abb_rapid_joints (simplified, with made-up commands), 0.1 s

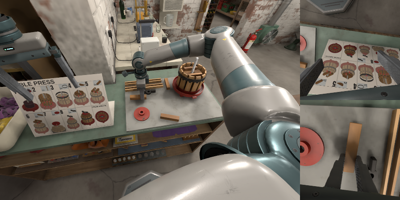R joints 93 39 -109 102 -91 73 -4, 602 -210 50, 0 0 -100, 92 -38 0, 24. L joints 112 35 -88 111 -68 97 -103, 520 144 334, 0 0 -100, 0 100 0, 128. Torso joints 667. Base. Camera 126 -34 608, 58 -28 -76, -44 -90 0
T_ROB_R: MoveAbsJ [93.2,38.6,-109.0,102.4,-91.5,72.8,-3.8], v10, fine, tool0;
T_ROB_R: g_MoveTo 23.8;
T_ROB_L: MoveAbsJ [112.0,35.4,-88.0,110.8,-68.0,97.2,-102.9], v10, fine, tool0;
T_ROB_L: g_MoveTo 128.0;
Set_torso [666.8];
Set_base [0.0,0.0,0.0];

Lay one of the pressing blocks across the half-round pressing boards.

T_ROB_R: MoveAbsJ [97.5,41.9,-107.7,104.6,-87.9,76.3,-1.2], v300, fine, tool0;
T_ROB_R: g_MoveTo 0.0;
T_ROB_L: MoveAbsJ [111.9,35.4,-88.1,111.0,-68.1,97.0,-102.8], v10, fine, tool0;
Set_torso [668.4];
Set_base [-0.1,-0.1,0.0];
